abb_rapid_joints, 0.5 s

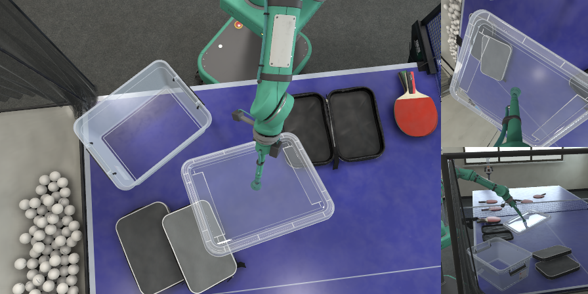R joints -34 19 15 85 -7 31 -73, 668 414 237, 47 32 -82, -85 -7 -52, 0. Torso joints 516. Camera 789 368 1244, -15 -11 -98, -62 78 1
MoveAbsJ [-34.1,19.2,14.8,84.7,-7.4,30.9,-73.4], vmax, fine, tool0;
g_MoveTo 0.0;
Set_torso [515.6];

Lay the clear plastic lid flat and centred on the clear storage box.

MoveAbsJ [-25.8,12.2,13.5,89.6,-8.6,36.6,-90.2], vmax, fine, tool0;
